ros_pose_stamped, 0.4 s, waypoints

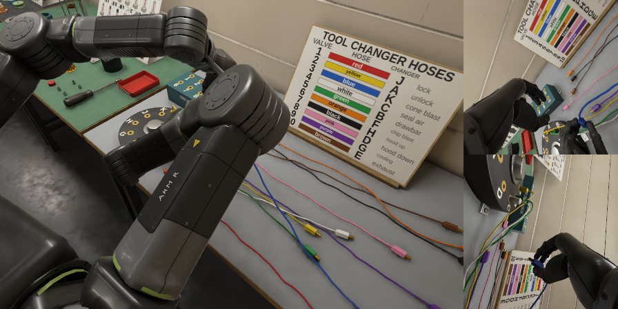R 494 -70 147, 69 -62 -38, 72 66 22, 12, tips 14 31 125, 24 58 126, 6 58 125, -10 43 55, -22 42 50. L 551 -69 237, 9 32 -94, -96 27 0, 27, tips 15 -26 124, 24 -68 126, 6 -67 125, -10 -40 66, -22 -39 59. Base. Camera 53 -391 645, 60 33 -73, 49 -87 0
right_pose: {position: {x: 0.4936, y: -0.0703, z: 0.1469}, orientation: {x: 0.388, y: 0.735, z: -0.137, w: 0.539}}
right_gripper: {position: 0.0121}
right_thumb: {thumb_x: 0.0145, thumb_y: 0.0313, thumb_z: 0.1248}
right_index: {index_x: 0.0242, index_y: 0.0584, index_z: 0.1257}
right_middle: {middle_x: 0.0062, middle_y: 0.0585, middle_z: 0.1252}
right_ring: {ring_x: -0.0100, ring_y: 0.0433, ring_z: 0.0554}
right_little: {little_x: -0.0219, little_y: 0.0416, little_z: 0.0505}
left_pose: {position: {x: 0.5515, y: -0.0688, z: 0.2367}, orientation: {x: -0.594, y: 0.786, z: 0.104, w: 0.136}}
left_gripper: {position: 0.0265}
left_thumb: {thumb_x: 0.0149, thumb_y: -0.0258, thumb_z: 0.1243}
left_index: {index_x: 0.0240, index_y: -0.0675, index_z: 0.1255}
left_middle: {middle_x: 0.0064, middle_y: -0.0672, middle_z: 0.1255}
left_ring: {ring_x: -0.0100, ring_y: -0.0404, ring_z: 0.0662}
left_little: {little_x: -0.0216, little_y: -0.0389, little_z: 0.0594}
base: {forward: 0.0000, left: 0.0000, turn_left: 0.000}

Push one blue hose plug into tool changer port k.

right_pose: {position: {x: 0.5131, y: -0.0760, z: 0.1483}, orientation: {x: 0.262, y: 0.713, z: -0.159, w: 0.631}}
right_gripper: {position: 0.0000}
right_thumb: {thumb_x: 0.0154, thumb_y: 0.0423, thumb_z: 0.1217}
right_index: {index_x: 0.0224, index_y: 0.0534, index_z: 0.1234}
right_middle: {middle_x: 0.0055, middle_y: 0.0527, middle_z: 0.1228}
right_ring: {ring_x: -0.0101, ring_y: 0.0436, ring_z: 0.0552}
right_little: {little_x: -0.0212, little_y: 0.0408, little_z: 0.0510}
left_pose: {position: {x: 0.5295, y: -0.0973, z: 0.2266}, orientation: {x: -0.597, y: 0.783, z: 0.107, w: 0.139}}
left_gripper: {position: 0.0270}
left_thumb: {thumb_x: 0.0148, thumb_y: -0.0257, thumb_z: 0.1243}
left_index: {index_x: 0.0240, index_y: -0.0677, index_z: 0.1256}
left_middle: {middle_x: 0.0064, middle_y: -0.0671, middle_z: 0.1255}
left_ring: {ring_x: -0.0101, ring_y: -0.0406, ring_z: 0.0655}
left_little: {little_x: -0.0211, little_y: -0.0398, little_z: 0.0588}
base: {forward: 0.0000, left: -0.0001, turn_left: 0.000}
